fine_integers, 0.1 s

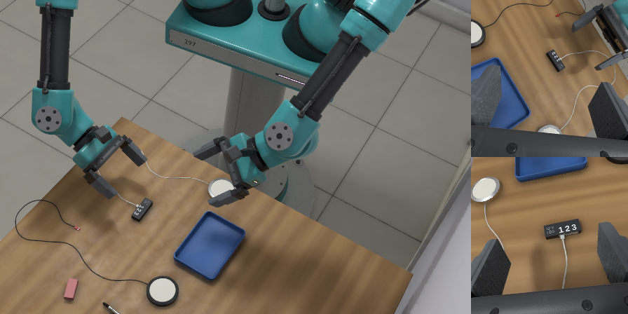R 654 -91 72, 13 86 -49, 99 -15 -1, 94. L 646 94 169, 44 -69 -57, -73 -64 21, 94. Camera 1417 344 1278, -60 -16 -79, -37 92 10
65393,-9124,7230,-17183,-14654,-9977,9400,64623,9441,16851,22202,-8611,10064,9400

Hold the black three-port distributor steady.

65762,-8678,6519,-16703,-14936,-9876,9400,65184,7449,15048,21156,-10429,9671,9400
